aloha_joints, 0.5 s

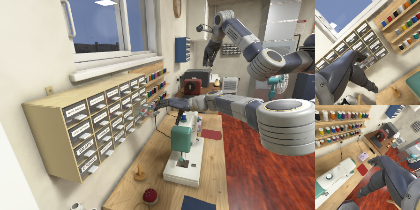R joints -37 94 50 81 -98 -98 24, 527 -274 205, 5 10 -99, 33 -94 -8, 96, tips 15 -12 123, 21 106 124, 4 106 125, -13 107 122, -28 104 102. L joints 21 77 -97 79 2 -51 88, 687 15 2, 58 -9 -81, -80 13 -59, 96, tips 15 12 123, 21 -106 124, 4 -106 125, -12 -105 122, -28 -104 102. Torso joints 787. Camera 493 675 306, 33 -88 -34, -94 -33 -5
[0.359, 1.337, -1.697, 1.385, 0.041, -0.885, 1.541, 1.00, 0.015, 0.012, 0.123, 0.021, -0.106, 0.124, 0.004, -0.106, 0.125, -0.012, -0.105, 0.122, -0.028, -0.104, 0.102, -0.646, 1.646, 0.879, 1.406, -1.719, -1.715, 0.411, 1.00, 0.015, -0.012, 0.123, 0.021, 0.106, 0.124, 0.004, 0.106, 0.125, -0.013, 0.107, 0.122, -0.028, 0.104, 0.102, 0.787]

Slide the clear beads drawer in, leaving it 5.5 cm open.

[0.292, 1.339, -1.671, 1.198, 0.046, -0.762, 1.531, 1.00, 0.015, 0.012, 0.123, 0.021, -0.106, 0.124, 0.004, -0.106, 0.125, -0.013, -0.109, 0.121, -0.028, -0.104, 0.102, -0.644, 1.647, 0.880, 1.401, -1.719, -1.715, 0.414, 1.00, 0.015, -0.012, 0.123, 0.021, 0.106, 0.124, 0.004, 0.106, 0.125, -0.013, 0.107, 0.122, -0.028, 0.104, 0.102, 0.786]
